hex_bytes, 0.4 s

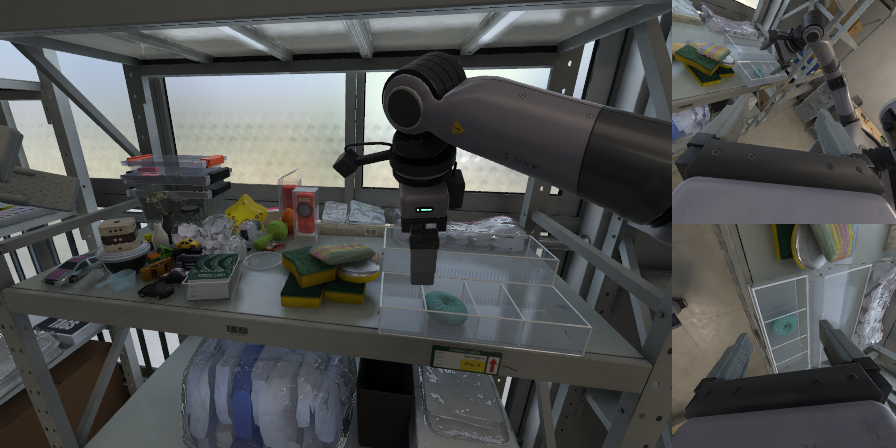R 116 170 394, 16 91 38, 12 -40 91, 94. L -204 37 203, 89 30 34, 44 -40 -80, 94. Camera 319, 0 33 94, 100 0 0

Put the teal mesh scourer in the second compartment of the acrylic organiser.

done
